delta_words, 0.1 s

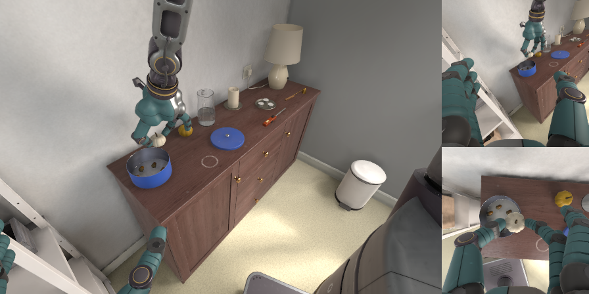R -235 491 612, -29 92 25, 62 -2 79, 48, tips 0 -40 232, 37 124 232, 0 36 234, -37 124 232. L -227 355 152, -25 16 96, 94 27 20, 202, tips 0 120 232, 37 -117 234, 0 -117 234, -37 -117 234. Camera 661, 0 67 75, 100 0 0

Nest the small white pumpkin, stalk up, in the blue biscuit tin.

R left 33 down 15 near 31 tipnear 1 ccw 2 close 14t500508498i500500500m500486496r500500500 L right 0
